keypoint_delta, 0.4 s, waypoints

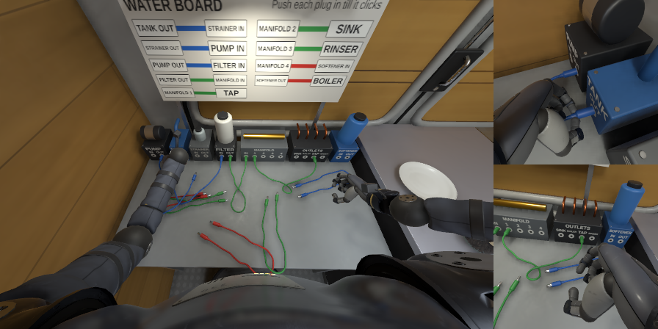R 308 539 270, -47 87 14, 27 0 96, 14, tips 17 26 106, 17 67 107, 6 44 74, -10 40 66, -21 39 60. L -340 670 500, 12 86 49, 99 -14 0, 0, tips 16 -37 106, 19 -55 108, 7 -45 63, -10 -41 57, -21 -41 52. Base. Head -6 54. Camera 703, 0 81 58, 100 0 0

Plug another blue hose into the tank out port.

R501501501500499500500499500i500499500m499500500r500500500l500499499 L501498491500500501500500501t505478485i505523484m500500500r500498499l500499499 B500500499
